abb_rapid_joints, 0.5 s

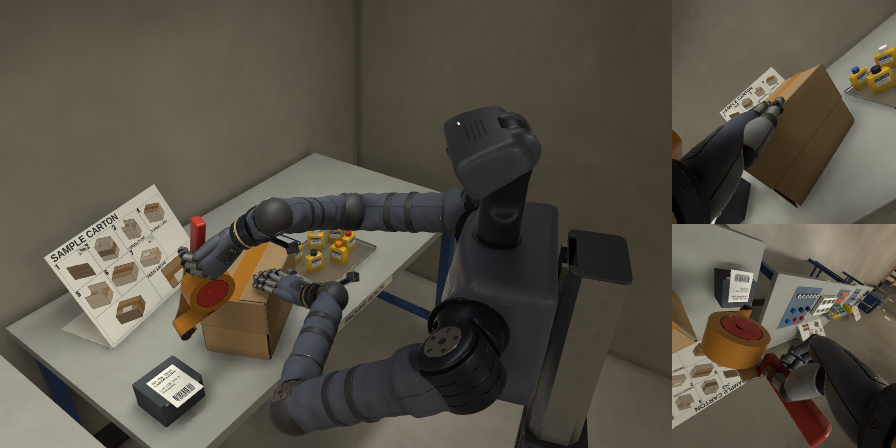R joints 76 8 -62 96 27 -87 -55, 639 27 411, 90 -35 -26, 15 82 -56, 2, tips 39 42 119, 22 66 127, 5 51 124, -12 49 119, -27 53 108. L joints 55 4 -86 92 -3 -66 75, 534 -171 145, 39 -19 -90, -82 38 -43, 26, tips 56 -104 74, 27 -139 101, 6 -149 106, -18 -146 97, -40 -123 85. Torso joints 726. Base. Camera 44 827 1088, 28 -79 -54, -95 -32 -2
T_ROB_R: MoveAbsJ [76.0,8.3,-61.6,96.0,27.2,-87.0,-55.2], vmax, fine, tool0;
T_ROB_R: g_MoveTo 1.5;
T_ROB_R: Set_thumb [39.2,41.6,119.4];
T_ROB_R: Set_index [22.1,65.5,127.0];
T_ROB_R: Set_middle [5.0,50.7,123.5];
T_ROB_R: Set_ring [-12.1,49.2,119.3];
T_ROB_R: Set_little [-26.8,52.7,108.2];
T_ROB_L: MoveAbsJ [55.1,3.8,-86.5,91.7,-3.5,-65.5,74.6], vmax, fine, tool0;
T_ROB_L: g_MoveTo 25.8;
T_ROB_L: Set_thumb [55.7,-103.5,74.2];
T_ROB_L: Set_index [27.0,-139.5,100.8];
T_ROB_L: Set_middle [6.1,-149.3,106.0];
T_ROB_L: Set_ring [-17.5,-145.7,96.8];
T_ROB_L: Set_little [-40.3,-123.1,84.7];
Set_torso [725.6];
Set_base [0.0,0.0,0.0];

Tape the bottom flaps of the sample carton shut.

T_ROB_R: MoveAbsJ [79.8,7.1,-55.6,88.5,30.8,-95.8,-47.9], vmax, fine, tool0;
T_ROB_R: g_MoveTo 0.0;
T_ROB_R: Set_thumb [23.8,68.6,106.2];
T_ROB_R: Set_index [20.2,40.5,117.9];
T_ROB_R: Set_middle [4.9,41.6,118.5];
T_ROB_R: Set_ring [-12.0,49.0,119.2];
T_ROB_R: Set_little [-26.9,53.1,108.3];
T_ROB_L: MoveAbsJ [55.5,7.4,-87.2,97.3,-2.9,-67.8,75.1], vmax, fine, tool0;
T_ROB_L: g_MoveTo 29.4;
T_ROB_L: Set_thumb [55.8,-103.5,74.1];
T_ROB_L: Set_index [27.0,-142.5,97.7];
T_ROB_L: Set_middle [4.6,-152.8,102.4];
T_ROB_L: Set_ring [-17.5,-146.6,95.6];
T_ROB_L: Set_little [-40.3,-123.0,84.8];
